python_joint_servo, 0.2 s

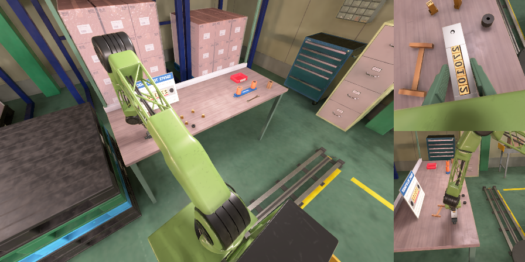R joints 0 59 106 -64 45 -26, 813 -152 43, -11 -63 -76, -99 11 6, 45. Torso joints 816. Base. Camera 2 145 886, 53 -42 -73, -62 -78 0
arm.servo_j([-0.002, 1.032, 1.846, -1.114, 0.785, -0.462])
arm.gripper.move(0.045)
torso.move(0.816)
base.move(0.000, 0.000, 0.000)

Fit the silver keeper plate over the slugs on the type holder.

arm.servo_j([-0.002, 1.033, 1.844, -1.114, 0.786, -0.464])
arm.gripper.move(0.034)
